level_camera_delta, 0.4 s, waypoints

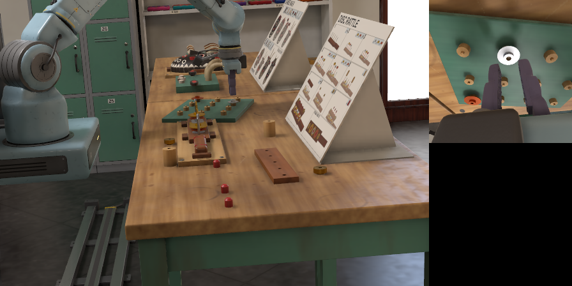R 29 349 1978, 0 100 0, 6 0 -100, 21. Base. Camera 405, -1 25 97, 100 6 0

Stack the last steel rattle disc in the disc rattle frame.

R501513498500500500500
